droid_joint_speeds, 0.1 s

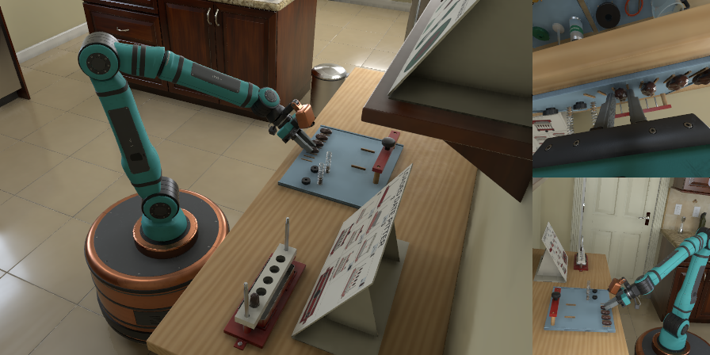R joints -51 -15 131 -61 31 79, 487 364 29, 76 23 -61, -28 96 0, 21. Base. Camera 1278 -783 948, -52 60 -61, 75 66 1

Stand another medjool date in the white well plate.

[-0.02, -0.06, -0.07, 0.18, 0.08, -0.20, 0.84, 0.000, 0.000, 0.00]
